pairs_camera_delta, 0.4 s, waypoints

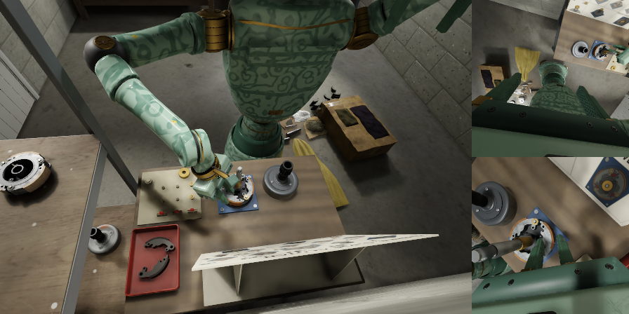R -25 108 654, 34 61 72, -41 78 -47, 26. L 352 -256 445, -6 58 81, -99 8 -13, 110. Base. Camera 1527, 6 -56 -83

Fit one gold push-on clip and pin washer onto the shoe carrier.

R: position x=-67 y=-7 z=+8 rotation rx=+6.7 ry=+10.4 rz=+38.6 grip=-5 | L: position x=+0 y=+0 z=+0
